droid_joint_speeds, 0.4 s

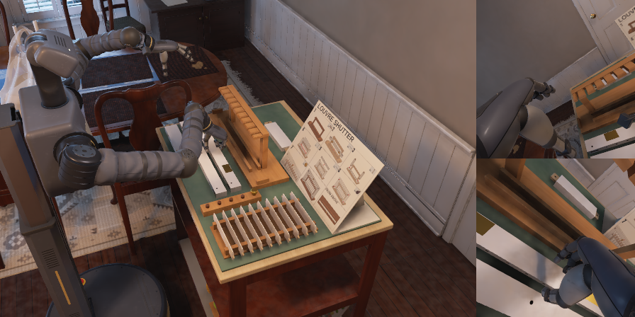R joints 67 -3 -80 66 37 -81 72, 590 105 48, -13 1 -99, 99 -5 -13, 30, tips 15 15 124, 16 78 125, 6 44 75, -10 40 66, -22 39 60. L joints 85 71 -59 128 57 -82 57, 519 285 356, 34 2 -94, -94 -4 -34, 96, tips 15 12 123, 21 -106 124, 4 -106 125, -13 -107 122, -28 -104 102. Torso joints 732. Base. Camera 79 -1298 1191, 31 71 -63, 91 -41 -1

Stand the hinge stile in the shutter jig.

[0.04, 0.00, -0.15, -0.05, 0.08, 0.11, 0.07, 0.68, 0.000, 0.000, 0.000, -0.003, 0.000, 0.000, 0.000, 0.000, 0.000, 0.000, 0.000, 0.000, 0.000, 0.000, 0.000, 0.00, 0.00, 0.00, 0.00, 0.01, 0.00, 0.00, 0.00, 0.000, 0.000, 0.000, 0.000, 0.000, 0.000, 0.000, 0.000, 0.000, 0.000, 0.000, 0.000, 0.000, 0.000, 0.000, -0.002, 0.000, 0.000, 0.000]
